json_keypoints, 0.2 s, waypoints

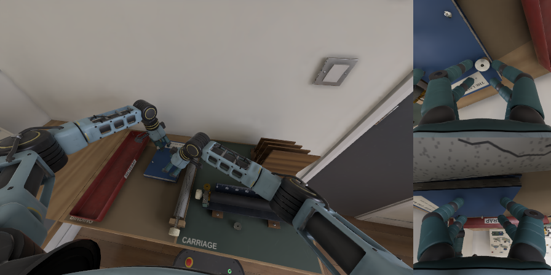R 437 219 45, 6 59 -81, -99 11 0, 60, tips 19 -38 131, 19 38 131, -19 38 131, -19 -38 131. L 543 306 39, 6 -5 -100, 58 81 0, 31, tips 18 23 131, 19 -23 131, -19 -23 131, -19 23 131. Base. Camera 130 14 587, 67 11 -74, 16 -99 0
{"right": {"points": [429.4, 148.6, 142.0, 476.6, 215.0, 45.3, 397.5, 223.4, 45.1], "thumb": [18.6, -37.9, 131.0], "index": [18.6, 37.9, 130.9], "middle": [-18.6, 37.6, 131.0], "ring": [-18.6, -37.5, 131.2]}, "left": {"points": [535.0, 311.4, 159.1, 557.4, 326.2, 39.4, 527.9, 285.1, 39.5], "thumb": [18.5, 23.4, 131.0], "index": [18.6, -23.3, 130.8], "middle": [-18.6, -23.0, 130.8], "ring": [-18.6, 22.6, 130.6]}, "base": [0.0, 0.0, 0.000]}

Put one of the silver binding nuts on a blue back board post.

{"right": {"points": [430.4, 148.4, 134.2, 479.9, 214.2, 37.1, 395.5, 223.2, 37.4], "thumb": [19.6, -40.6, 131.3], "index": [18.6, 40.9, 131.4], "middle": [-18.6, 37.9, 131.1], "ring": [-18.6, -38.4, 131.0]}, "left": {"points": [537.8, 317.0, 158.2, 547.5, 341.7, 38.5, 547.0, 291.6, 38.6], "thumb": [18.5, 24.1, 130.3], "index": [18.6, -23.4, 130.8], "middle": [-18.6, -23.0, 130.9], "ring": [-18.6, 22.2, 130.8]}}
